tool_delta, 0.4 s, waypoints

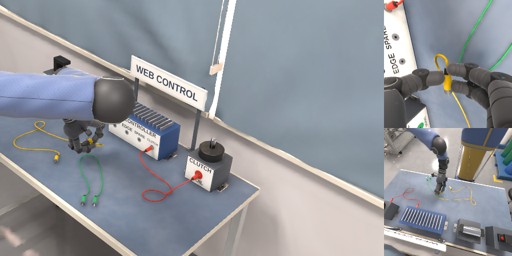R -241 1034 1479, 36 84 40, -64 53 -55, 5, tips 0 -16 158, 15 7 160, -15 15 159. Camera 1925, 7 52 85, 99 -13 0

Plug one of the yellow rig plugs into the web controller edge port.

R497460522480510578495t500514491i500487492m500489494
